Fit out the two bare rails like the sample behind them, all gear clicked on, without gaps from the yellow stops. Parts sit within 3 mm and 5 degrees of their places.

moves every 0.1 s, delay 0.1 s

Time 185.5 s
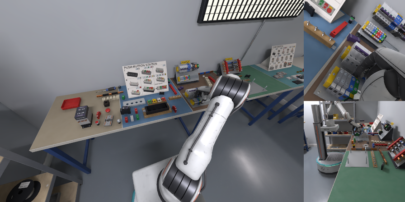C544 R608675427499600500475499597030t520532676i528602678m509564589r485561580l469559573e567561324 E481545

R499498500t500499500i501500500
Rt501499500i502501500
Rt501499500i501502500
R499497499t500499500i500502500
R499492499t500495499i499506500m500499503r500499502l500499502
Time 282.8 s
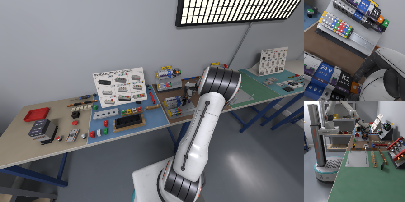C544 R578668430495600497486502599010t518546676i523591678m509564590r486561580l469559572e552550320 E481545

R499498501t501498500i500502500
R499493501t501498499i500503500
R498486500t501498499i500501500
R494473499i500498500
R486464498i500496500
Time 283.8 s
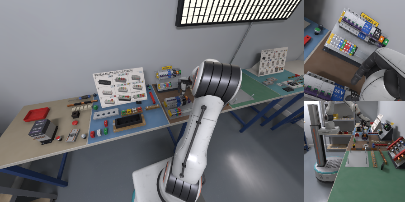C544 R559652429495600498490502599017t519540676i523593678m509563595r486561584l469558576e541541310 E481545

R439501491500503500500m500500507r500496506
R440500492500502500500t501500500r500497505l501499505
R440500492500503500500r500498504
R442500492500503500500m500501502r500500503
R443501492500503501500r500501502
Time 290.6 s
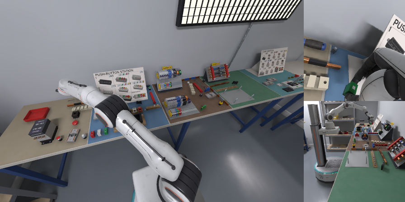C544 R382657409500600500516500599010t522544676i522589678m509563590r486559580l469559573e465575316 E481545

R554486505499497500500
R560494507499497500500
R561498507500497500500
R562499506500497499500
R561498506500497499500
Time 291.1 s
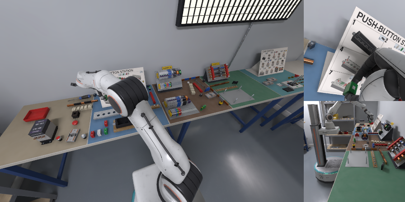C544 R410649412499600500510500599011t522544676i522589678m509564589r486560580l469559572e485553311 E481545

R563499507500497499500
R562499507500497500500
R562498507500496500500
R563498507500496499500
R562499507500497499500
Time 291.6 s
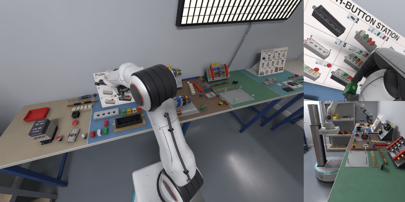C544 R444649416499600501503499600011t522544676i522589678m509564589r486560580l469559572e503541306 E481545

R561499507500497499500
R562498507500497499500
R561498506500497500500
R562499506500497499500
R563499507500497499500
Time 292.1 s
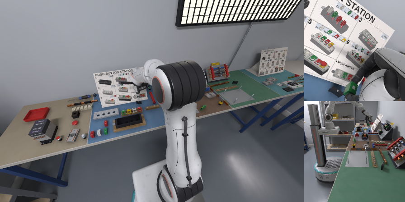C544 R477648420500600500496500600011t522544676i522589678m509564589r486560580l469559572e516536301 E481545

R561499507500497499500
R562499507500497499500
R561499506500497499500
R562499506500497499500
R563499506500496499500
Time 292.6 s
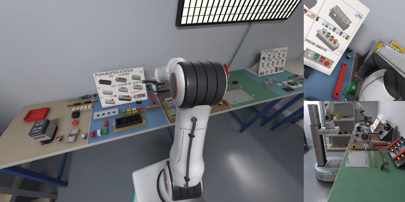C544 R511648424500600500490500600011t522544676i522589678m509564589r486560580l469559572e525535301 E481545

R562499506500496500500
R562498507501496499500
R560499506501497499500
R561499506500497499500
R561499506500496499500
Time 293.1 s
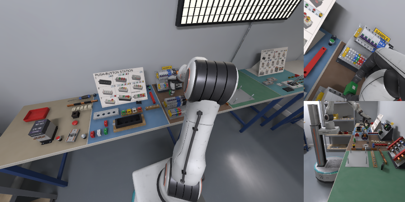C544 R545648428500600500483500599011t522544676i522589678m509564589r486560580l469559572e535538306 E481545

R561499506500496499500
R561500506500497499500
R559501506501497500500
R552506505501497500500
R538517504
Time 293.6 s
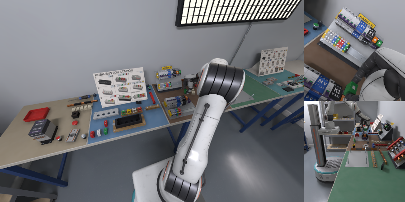C544 R578649432500600500476500597011t522544676i522589678m509564589r486560580l469559572e549545315 E481545

R519521502500499499500
R507513500
hold
hold
hold
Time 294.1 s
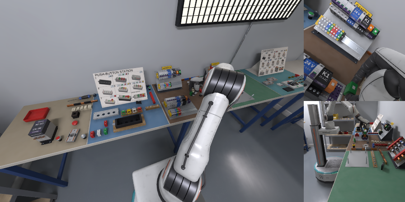C544 R589656433500600500474500597011t521544676i522589678m509564589r486560580l469559572e555551320 E481545

hold
hold
R498499498
R497499498
hold
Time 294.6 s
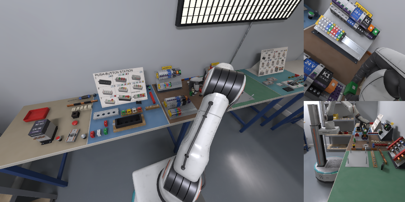C544 R589656433500600500474500597011t521544676i522589678m509564589r486560580l469559572e555551320 E481545

hold
R499500499500500501500
R495508498501500502500t502515496i503484495m500500501l500500501
R491517498501500503500t502523493i504477492
R492520498
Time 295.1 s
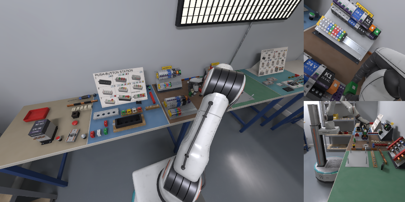C544 R587659433498600501474499597010t522544676i522588678m509564590r486560580l469559572e555551320 E481545

R496518498501499502500t502523493m500500499r500501500l501500500
R498510498i503477492
R499502499500500500500
hold
R499498499
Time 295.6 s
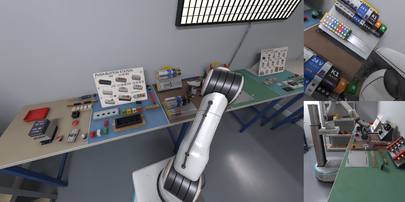C544 R585665433496600501473498596010t521545676i522588678m509564589r486561580l469560573e556553322 E481545

hold
R500499498500501500500
R500499498500502500500
R499500499
R499502499
R499503499
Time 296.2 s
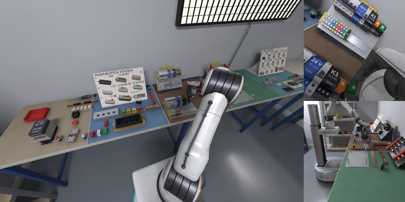C544 R585666433496600501475498597010t521545676i522588678m509564589r486561580l469560573e556553322 E481545

R499504499
R499506499
R499506499
R499506499
hold
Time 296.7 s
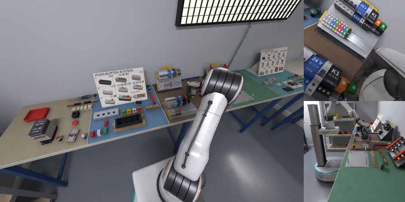C544 R586667433496600501475498597010t522545676i522588677m509564589r486561580l469560573e556553323 E481545

hold
R499507499t504536486i506466485m500500501
R499509499t506547479i509456478
R498511499i506454477
R496514498t502547479i498455477
R498516499i506455477m500500499
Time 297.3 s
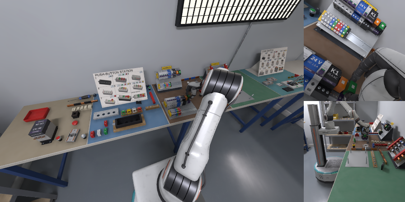C544 R586667433496600501476498597008t522546676i525587677m509564590r486561580l469560573e557553323 E481545

R499516500500500500500t506547478
R499517500
R499515500
hold
hold
R499508500
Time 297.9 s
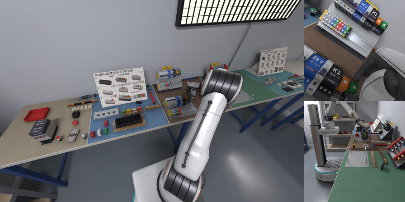C544 R586668434496600502476497597008t521546675i523587677m509564589r486561580l469560573e557554324 E481545

R499502500
R500498500
R500496500
hold
R500496500
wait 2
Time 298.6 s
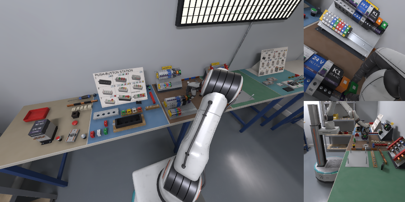C544 R585668433496600501476498597009t520545675i523587677m509564589r486561580l469560573e557553323 E481545

R500497500t503525492i503476491
R500498500t500499500i500499500
Ri500501500
Rt500499500i500502500
Rt500499500i500502500
R499497499i500502500
R499493499t500491500i500509500m500499506r500499502l501497503
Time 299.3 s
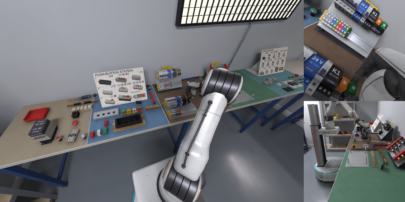C544 R585668433496600501476498597014t521542676i523590678m509564589r486561580l469560573e557553323 E481545

R499486499t500484500i499514500r500497509l500498504
R495474498500502500500t501487500i499511500m500501510r500499507l501497508
R488465497500505500500t501494500m500500509r500499504
R474469496500511500500m500500508r500500503l501499503
R461481495500517500500i499501500m500499506l500500502
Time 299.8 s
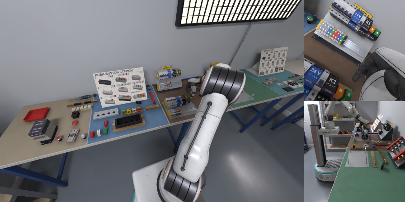C544 R582656433496600502482497598034t521528676i522603678m509563601r486559587l470556580e553549318 E481545

R459491494499517499500t500501500m500500503r499500503l500500503
R466496495499514499500m500499502r499500503
R473500496500512500500r500500503l501500502
R475501497500511500500r500499502l501500502
R475500497499510500500r500499502
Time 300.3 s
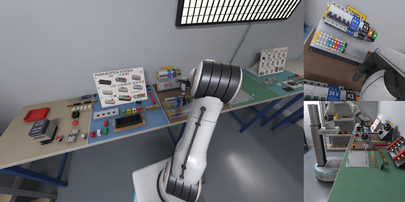C544 R564653430497600502510498599033t521529676i521604678m509562605r486558592l470556584e540540309 E481545

R475500497499510500500
R477500497500510500500
R478500497500510500500
R478500496499510500500
R479499497500510500500
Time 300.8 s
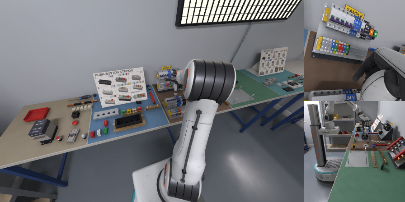C544 R551653429498600502529498596033t521529676i521604678m509562605r486557594l470556585e534538306 E481545

R477500496500511500500
R473501496499512500500
R469500496499514499500
R468500497500514499500
R460500496500518500500
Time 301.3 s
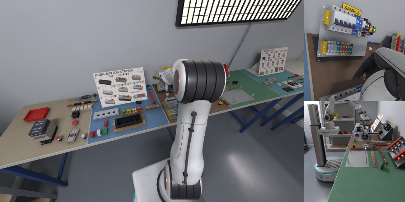C544 R536653428499600502550499586033t521529676i521604678m509562605r486557594l470556585e527537305 E481545

R450501494499523500500
R442502493499526500500
R440503493498526500500
R440503493498526500500
R440503493498527501500
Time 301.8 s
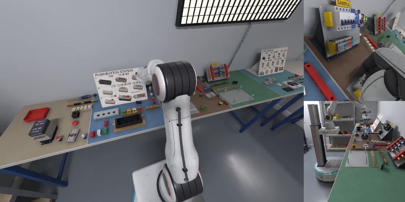C544 R508654425500600503583498555033t521529676i521604678m509562605r486557594l470556585e515541312 E481545

R441503492498526501500
R440503492498526501500
R444503493498524502500
R453503494498521502500
R469502496498514502500
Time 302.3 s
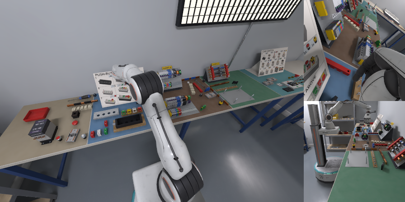C544 R477655422501600502600498510033t521529676i521604678m509562605r486557594l470556585e496557326 E481545

R487502498498505502500
R500500499
hold
hold
hold
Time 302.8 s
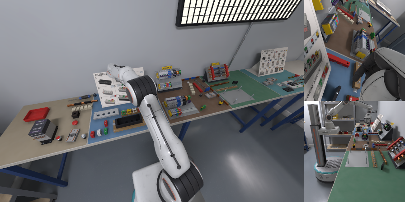C544 R471655421501600501600499501033t521529676i521604678m509562605r486557594l470556585e490564330 E481545

hold
R502500500
R503500500
hold
hold
hold
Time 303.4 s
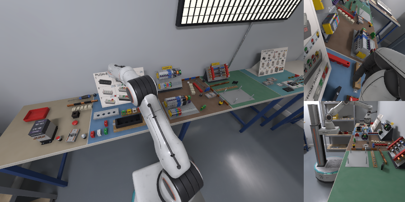C544 R471656421500600500600500502033t521529676i521604678m509562605r486557594l470556585e491564330 E481545

R501510503500501500500
R501521508
R501530508
R500529504
R501525501
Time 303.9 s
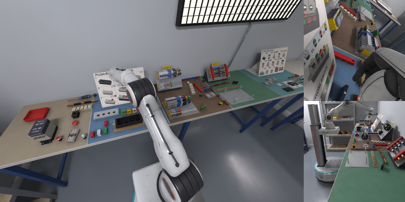C544 R472666424500600500600500501033t521529676i521604678m509562605r486557594l470556585e489569333 E481545

R501518500
R501509499
hold
R501498499
hold
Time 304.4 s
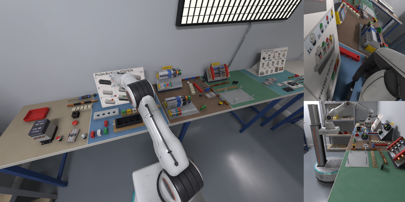C544 R471673424500600500600500501033t521529676i521604678m509562605r486557594l470556585e488572335 E481545

Rt500502500i500498500
Rt500504500i500496500
hold
Rt500503500i500496500
Rt500503500i500496500
Ri500496500
Rt500499500i500499500
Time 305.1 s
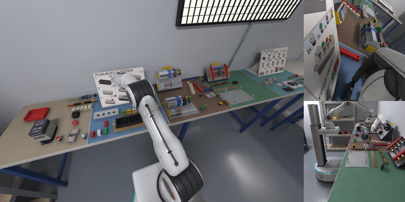C544 R472673424500600500600500501027t521533676i521600678m509561605r486557594l470556585e488572335 E481545

Rt500503499i500496499m500500498r500500498l500500498
Rt501508499i501492499m500499495r500500496l501500496
Rt501510498i501491498r500500496
Rt501510498i501491498m500500495r500500496l501501496
Ri501490498m500500495r500500496l501501496
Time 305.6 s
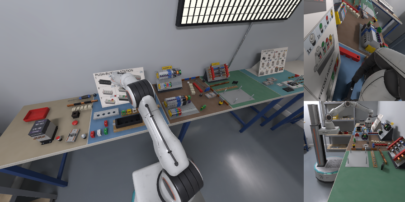C544 R471673424500600500600500501024t522534676i522598678m509561600r486557590l470556581e488572335 E481545

Rr500501496
Rm500500496r500501496l500501497
Rm500500496r500501496l500501497
R501496499
R501480499t500510499m500501496r500501496l500501497
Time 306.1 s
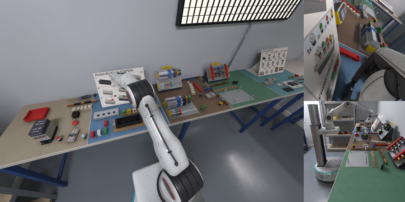C544 R472673424500600500600500501024t522534676i521598678m509561594r486558584l470558576e488572335 E481545

R501462499
R501449499
R505445500500498500500t501510498m500502498r499502498l500501498
R521455501500491500500
R540469503499484500500
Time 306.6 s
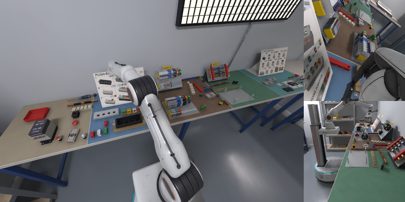C544 R473649424500600501600500504025t521534676i521598678m509563589r486560580l469559573e491565331 E481545

R555484504499479500500
R559494504500476500500
R561499504501474499500
R562499504501474499500
R561499504501475500500
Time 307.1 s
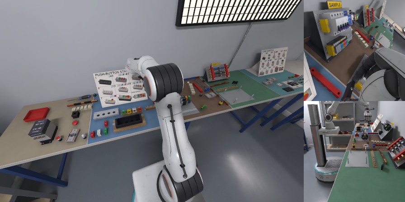C544 R503644427500600499589500546026t521534676i521599678m509564589r485560579l469559572e508546318 E481545

R560499505502475500500
R560499504502475499500
R561499504501475499500
R554498504501478500500
R547499503502481500500
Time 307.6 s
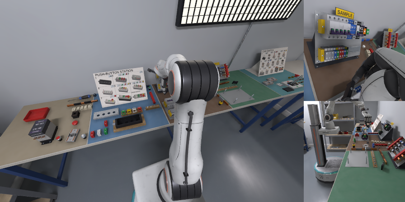C544 R535644430500600499557501582026t521534676i521599678m509564589r485560579l469559572e524538306 E481545

R542499502502483500500
R537499502501485499500
R533498503501487499500
R531499502501488500500
R531499502501488500500
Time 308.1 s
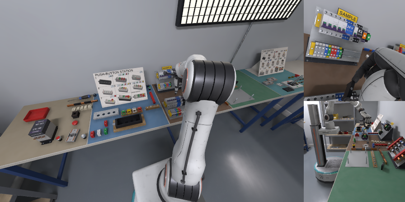C544 R555644431500600499530500595026t521534676i521599678m509564589r485560579l469559572e533537305 E481545

R531499502501487500500
R532499502501487500500
R531499502501487500500
R533499502501486500500
R537499502500484500500
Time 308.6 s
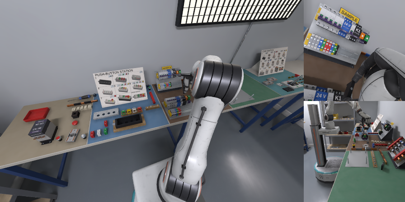C544 R572644433500600500506500600026t521534676i521599678m509564589r485560579l469559572e541540309 E481545

R541499502500483500500
R540510502500483500500
R536527502501485500500
R525539502501490500500
R511540500500495500500
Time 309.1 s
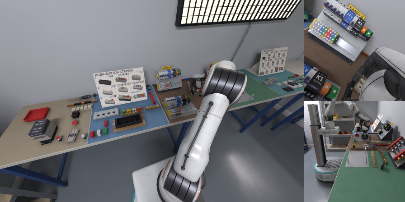C544 R593652435500600500476500597026t521534676i521599678m509564589r485560579l469559572e555550319 E481545

R501530498
R498513498
hold
hold
hold
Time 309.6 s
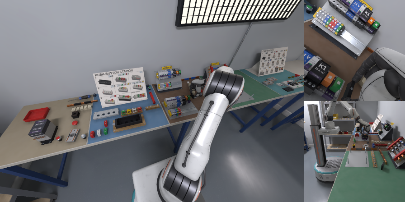C544 R594662435500600500473500596026t521534676i521599678m509564589r485560579l469559572e559555323 E481545

hold
R499499499
R498498499
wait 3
Rt501512498i502487498m500500501l501500501
Rt502521495i503479495m500500502r500500501
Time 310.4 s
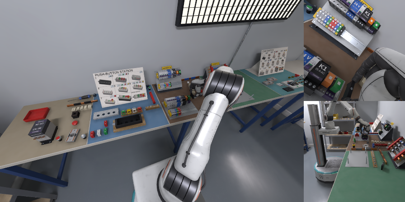C544 R594662435500600500473500596026t521534676i521599678m509564589r485560579l469559572e559555323 E481545

Rt502526493i503474493m500500501r500501501
Rt502528493i503473492r500501500
Rm500500499
hold
R498500498l500500499
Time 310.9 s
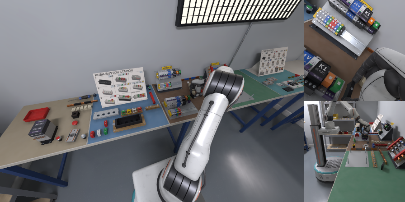C544 R594662435500600500473500596024t522535676i521598678m509564590r486561580l469560573e559555323 E481545

R494506498500501501500
R491513498499501502500
R492517498499501502500
R494515498499500502500
R496511498
